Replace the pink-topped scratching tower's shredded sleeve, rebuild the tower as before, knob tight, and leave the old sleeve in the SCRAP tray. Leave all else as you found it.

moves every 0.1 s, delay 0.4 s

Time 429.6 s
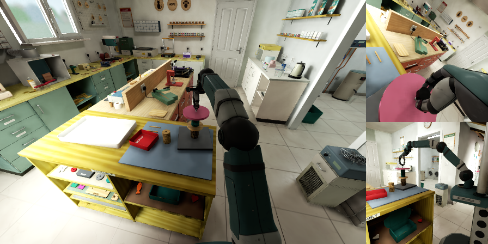C536 R525597429500600500489500599032t515521624i521568626m504568625e542558314 E500536

R500499495
R500498490
R499497481500499500500
R497496472
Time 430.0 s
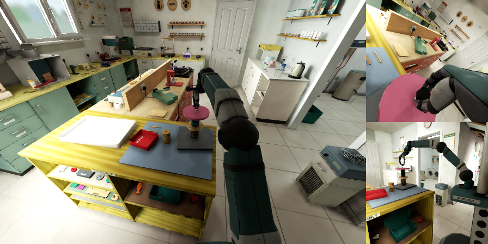C536 R525597429500600500489500599032t515521624i521568626m504568625e542558314 E500536

R496496462500499500500
R496497455499499500500
R496502453499498500500
R496508456
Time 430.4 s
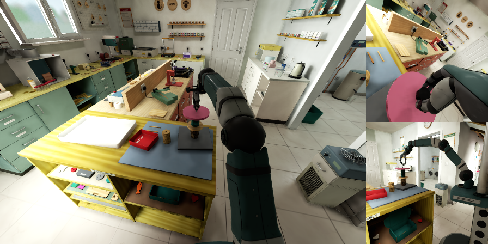C536 R525596423500600500488500599032t515521624i521568626m504568625e542554309 E500536

R496516461499498500500
R497525467
R497536473499499500500
R497543475500499500500
